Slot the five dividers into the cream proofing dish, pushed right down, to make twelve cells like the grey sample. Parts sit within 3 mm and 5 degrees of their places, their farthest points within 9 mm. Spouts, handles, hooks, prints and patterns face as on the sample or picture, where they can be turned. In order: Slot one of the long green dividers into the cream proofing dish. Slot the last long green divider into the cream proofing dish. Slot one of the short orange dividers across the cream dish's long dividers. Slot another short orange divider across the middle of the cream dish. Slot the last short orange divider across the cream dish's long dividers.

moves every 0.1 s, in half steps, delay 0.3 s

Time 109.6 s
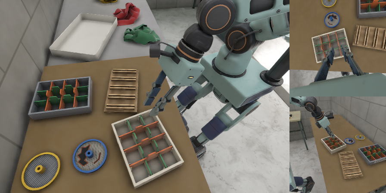C552 R510602321461590482459500591031e621512336

done
